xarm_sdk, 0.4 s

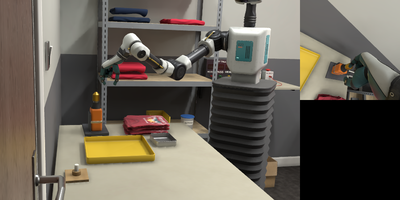R 567 -529 273, -12 -6 -99, 43 -90 0, 21, tips 16 22 124, 16 71 124, 6 44 73, -10 40 65, -21 39 59. Base. Camera 1970 397 539, -88 -44 -20, -46 89 4
arm.set_servo_cartesian([567.4, -529.0, 272.5, 179.9, 7.4, 25.6])
arm.set_gripper_position(184)
arm.move_thumb(15.7, 21.7, 123.7)
arm.move_index(16.1, 71.2, 124.5)
arm.move_middle(6.2, 43.7, 73.1)
arm.move_ring(-10.1, 40.4, 65.0)
arm.move_little(-21.4, 38.9, 58.6)
base.move(0.0, 0.0, 0.0)

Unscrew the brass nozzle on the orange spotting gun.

arm.set_servo_cartesian([562.9, -550.7, 263.7, 179.8, -2.6, 11.3])
arm.set_gripper_position(264)
arm.move_thumb(14.7, 15.7, 124.7)
arm.move_index(15.0, 78.2, 125.5)
arm.move_middle(6.2, 43.7, 74.1)
arm.move_ring(-10.1, 40.4, 66.0)
arm.move_little(-21.4, 38.9, 59.6)
base.move(0.0, -0.1, 0.0)
